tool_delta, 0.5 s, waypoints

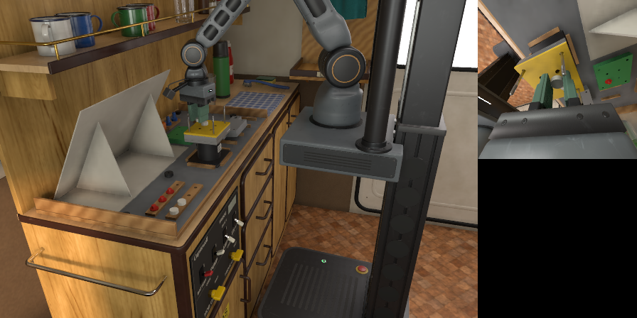R -128 384 1091, 0 100 0, -84 0 55, 21. Base. Camera 1341, -1 44 90, 100 2 0

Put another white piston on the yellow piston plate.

R500501521500500500496 B500500500
